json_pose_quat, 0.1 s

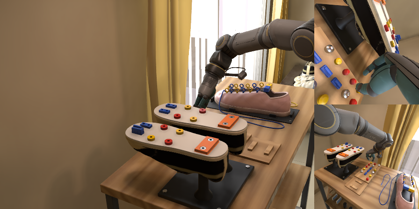R 603 -90 103, 29 0 -96, 1 100 1, 13, tips 12 22 104, 13 57 105, 6 37 62. Base. Camera 142 851 612, 50 -76 -42, -85 -53 -6
{"arm": {"position": [0.603, -0.090, 0.103], "rotation": [0.147, 0.007, 0.989, 0.002], "gripper": 0.013, "thumb": [0.012, 0.022, 0.104], "index": [0.013, 0.057, 0.105], "middle": [0.006, 0.037, 0.062]}, "base": [0.000, 0.000, 0.000]}

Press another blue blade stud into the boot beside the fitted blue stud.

{"arm": {"position": [0.599, -0.101, 0.052], "rotation": [0.140, 0.005, 0.990, 0.001], "gripper": 0.012}}
